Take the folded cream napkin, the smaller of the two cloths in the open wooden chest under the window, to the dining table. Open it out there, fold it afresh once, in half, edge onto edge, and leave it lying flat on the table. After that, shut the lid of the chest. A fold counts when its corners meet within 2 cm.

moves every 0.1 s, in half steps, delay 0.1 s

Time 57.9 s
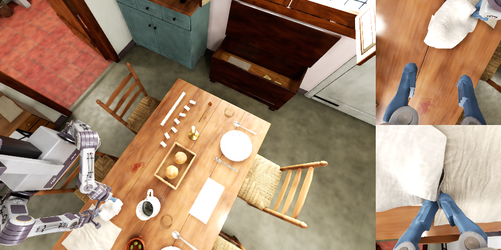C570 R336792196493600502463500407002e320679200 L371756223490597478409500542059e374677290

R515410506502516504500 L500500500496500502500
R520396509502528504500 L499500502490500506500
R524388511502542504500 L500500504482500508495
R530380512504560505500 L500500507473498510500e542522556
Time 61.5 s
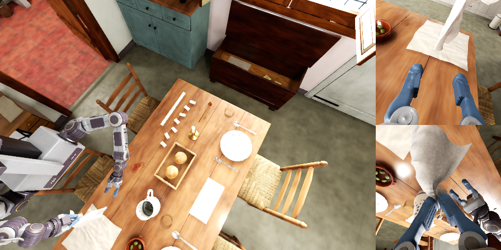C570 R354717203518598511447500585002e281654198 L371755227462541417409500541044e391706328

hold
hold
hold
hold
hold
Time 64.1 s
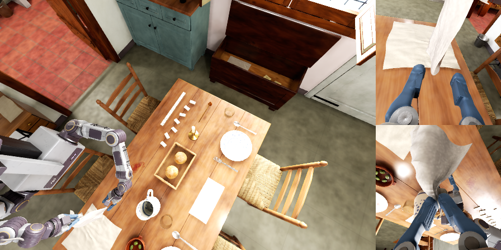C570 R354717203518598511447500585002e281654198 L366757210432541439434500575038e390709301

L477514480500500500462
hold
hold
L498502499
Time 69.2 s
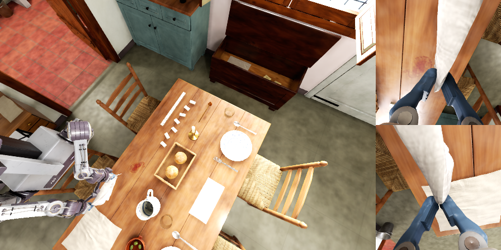C570 R343759211495600492585500448001e303658217 L369759254503600504415500552002e369667299

hold
hold
hold
hold
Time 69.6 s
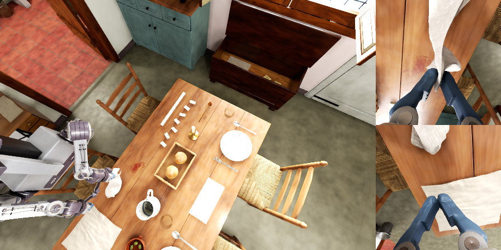C570 R343759211495600492585500448000e303658217 L369759254503600504414500552002e369667299

hold
hold
hold
hold
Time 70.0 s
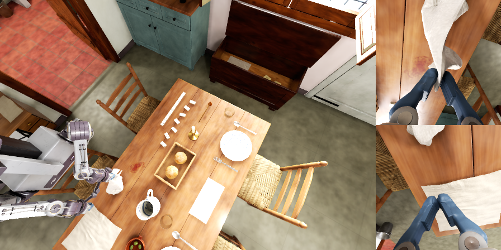C570 R343759211495600492585500448000e303658217 L369759254503600504414500552002e369667299

hold
hold
hold
hold
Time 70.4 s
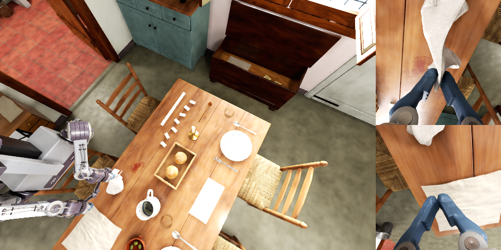C570 R343759211495600492585500448000e303658217 L369759254503600504414500552002e369667299

hold
hold
hold
R502500501504500498500 L503494499
R506500501508500493510 L503488499
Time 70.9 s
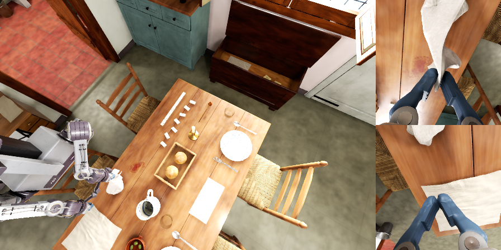C570 R343759211495600492585500448000e303658217 L369759254503600504414500552002e369667299

R511500501516502488500 L506476497
R515498502523502483518 L509464496
R521496503531504478500 L513452494
R525496505536504472515 L516444493
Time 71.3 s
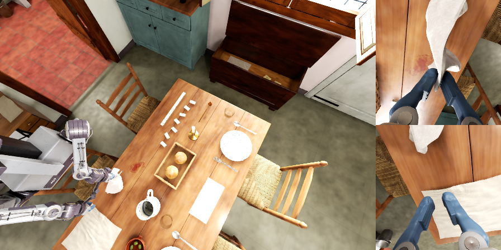C570 R344759212501600501585499447016e302658213 L370756254503600504414500552002e368666300

R528494504540504470500 L516438493502502501500
R528494504540504470513 L516436493
R529494503540506470500 L516436493
R529494505542506471510 L517438494
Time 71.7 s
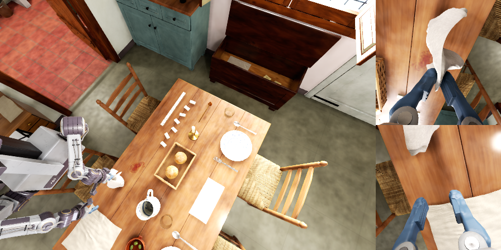C570 R348758212516596521584498445035e298659201 L372746253503600504415500552002e365662303

R531496506542504471500 L517440494
R532498509542504471506 L517442494
R532500512540504470500 L517444494
R535502515540504470504 L517446494
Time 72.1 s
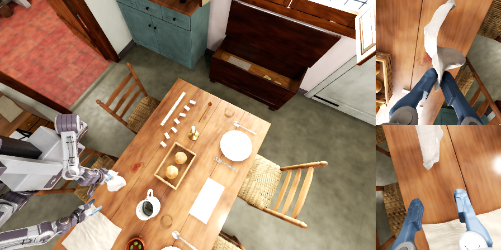C570 R353758214531586541582498443045e295664188 L375737252503600505415500553002e361659304

R536504514541506468500 L516450493
R537504516543506469503 L516450493
R537504516543506469500 L516452493
R537504516542504471504 L517452494
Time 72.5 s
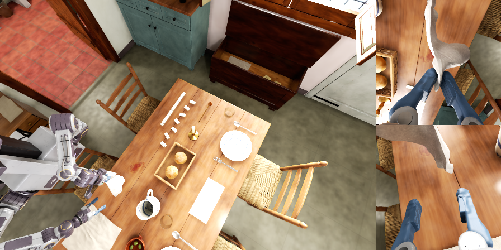C570 R359758216544569558580499440052e294673177 L377729251503600505415500553002e357657304

R533504514539504472500 L517454494
R530504512535504474500 L515458495
R523502508528504479500 L510466494
R517502507520504486500 L506478497
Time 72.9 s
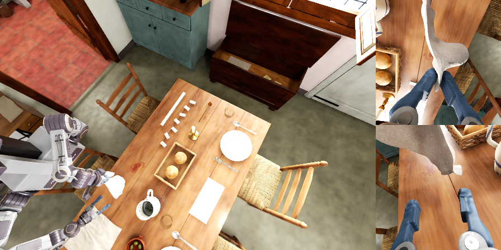C570 R364759219554548569579500439056e296685169 L380721250503600505415500553002e353655303

R510500503512502491500 L505486499
L503494499
hold
hold
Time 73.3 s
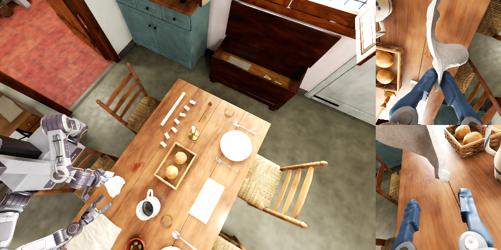C570 R365759219557541571578500438056e296691167 L381719249503600505415500553002e352655302

hold
hold
hold
hold
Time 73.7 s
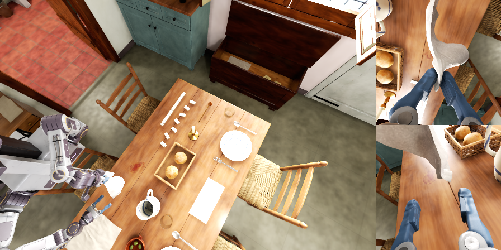C570 R365759219557540572578500438056e296691167 L380719249503600505415500553002e352655302

hold
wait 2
R503500495497496501500
R505498487497490501497
R512494475496478502500
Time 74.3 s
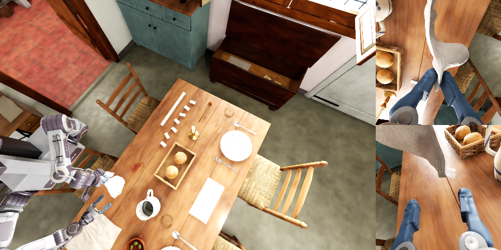C570 R365759219557541572578500438056e296691167 L380719249503600505415500553002e352655302

R516490463496468502494
R522488453494458503500
R528488447492452502497
R537486447491446504500
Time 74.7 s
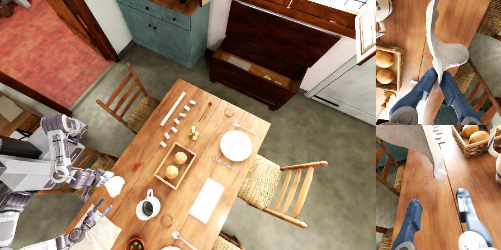C570 R368758214546543578586500450050e298692167 L380719249503600505415500553002e352655302

R544486451491446504500
R547486458491448504500
R546488464492454502500
R536492472495464501500
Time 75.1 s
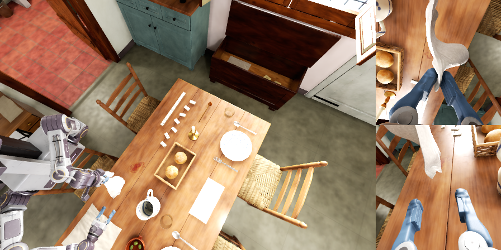C570 R373756207524547585596499473048e307700170 L380719249503600505415500553002e352655302

R527494481496474502500
R515498490497486501500
hold
R503500499
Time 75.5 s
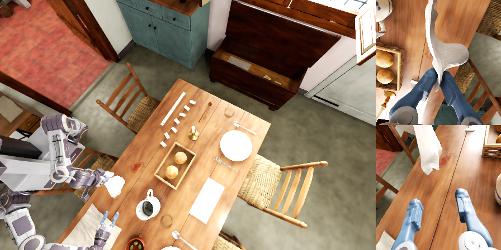C570 R379754203506550586600500493048e314711174 L381719249503600505415500553002e352655302

hold
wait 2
R497498505503504499500
R493498512503512499497
R485494526508524498500
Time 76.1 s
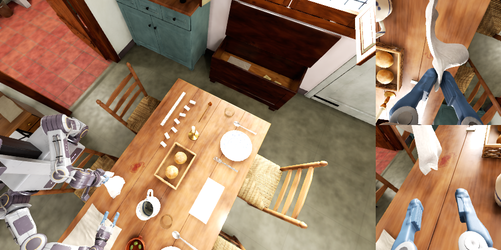C570 R379754203506550586600500494048e314711175 L381719249503600505415500553002e352655302

R475492539511536497500
R469490547514546496500
R467490550515550497500
R474496550513544498500
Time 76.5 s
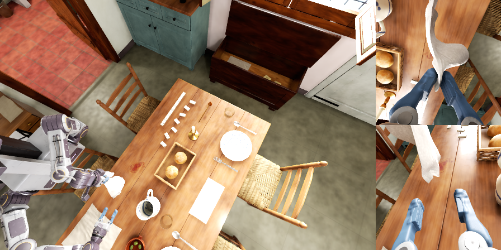C570 R377753208520546587598499479045e309702171 L381719249503600505415500553002e352655302

R485502551510534499500
R501510551
R512518551503510499500
R519522548
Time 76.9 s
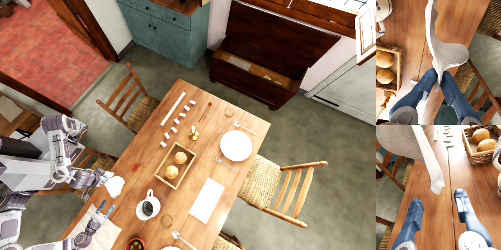C570 R374753216538541583591500459045e304694170 L380719249503600505415500553002e352655302

R520522546
R516518537
R512514528
hold
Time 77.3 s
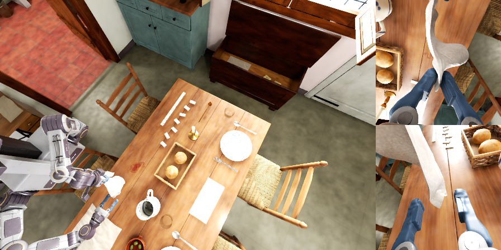C570 R376757223539540583591500458045e308695173 L380719249503600505415500553002e352655302

R505502507
hold
R502500501500500500460
R500500500500500500460
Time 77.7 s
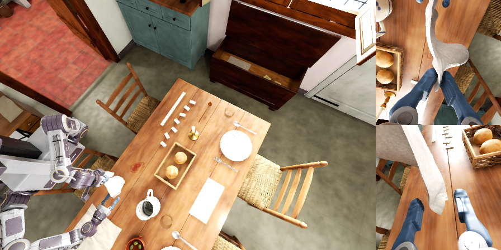C570 R377757225539540583591500458045e310696174 L380719249503600505415500553002e352655302

R500500500500500500460
R500500500500500500460
R500500500500500500465
hold
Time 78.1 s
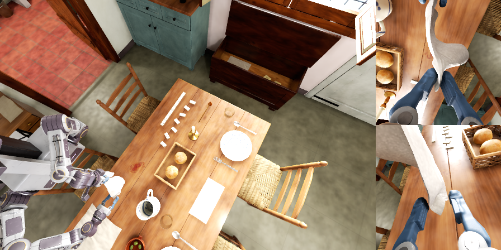C570 R377757225539540583591500458031e310696174 L380719249503600505415500553002e352655302

hold
hold
hold
hold
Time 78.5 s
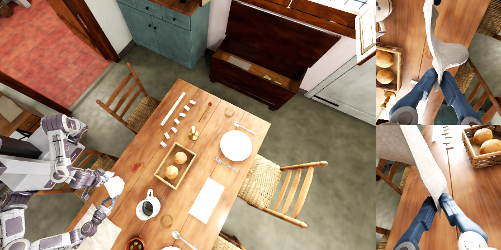C570 R377757225539540583591500458002e310696174 L380719249503600505415500553002e352655302

hold
hold
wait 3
R495500497496502502500 L499506502
R489500496490502506500 L497512501
